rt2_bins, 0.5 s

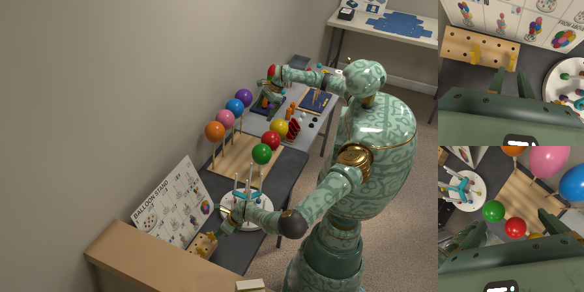R 468 -245 345, 28 24 -93, 66 -75 0, 109. L 485 339 123, 49 -8 -87, -15 -99 0, 28. Base. Camera 161 1460 1497, 23 -75 -62, -95 -32 4

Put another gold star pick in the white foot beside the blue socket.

0 128 128 128 128 128 128 2 146 126 97 128 128 129 189 128 128 128
